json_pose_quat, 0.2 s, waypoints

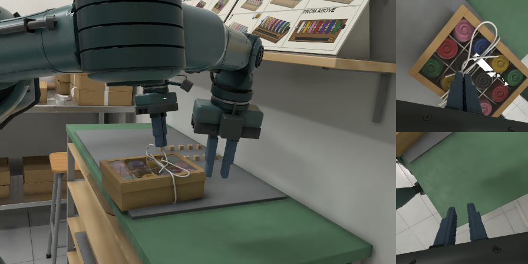R 435 -274 160, 0 15 -99, 95 -31 -5, 18. L 444 19 132, 9 -20 -98, -86 -51 2, 2. Base. Camera 106 -809 369, 46 86 -22, 89 -45 9
{"right": {"position": [0.435, -0.274, 0.160], "rotation": [0.062, -0.807, -0.586, -0.045], "gripper": 0.018}, "left": {"position": [0.444, 0.019, 0.132], "rotation": [0.065, 0.864, -0.492, 0.091], "gripper": 0.002}, "base": [0.000, 0.000, 0.000]}

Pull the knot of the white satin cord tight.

{"right": {"position": [0.435, -0.273, 0.160], "rotation": [0.062, -0.806, -0.586, -0.043]}, "left": {"position": [0.436, 0.017, 0.130], "rotation": [0.063, 0.900, -0.422, 0.086], "gripper": 0.005}}
